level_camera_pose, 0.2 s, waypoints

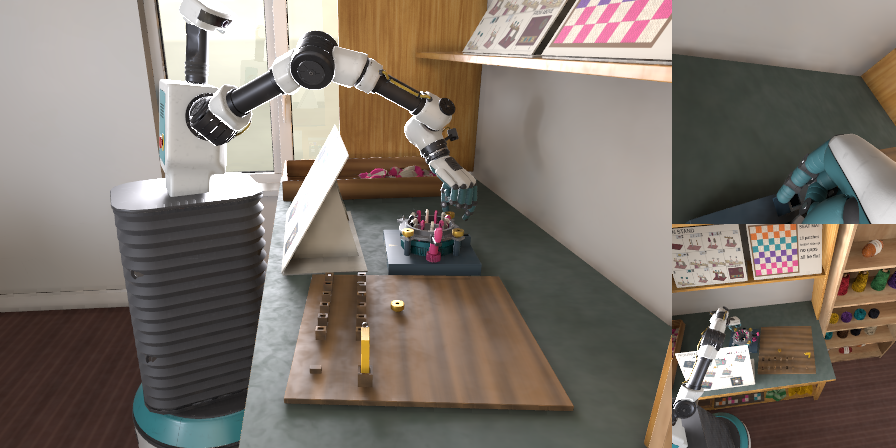R 288 384 1116, 0 100 0, 68 0 -73, 25, tips 15 16 125, 15 69 125, 7 44 74, -10 40 66, -22 39 59. Base. Camera 477, -1 34 94, 100 2 0
R572596529500600500568500427025t500500500i500500500m500500500r500500500l500500500 B500500500

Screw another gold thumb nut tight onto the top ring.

R567596535500600500568500427012t505514498
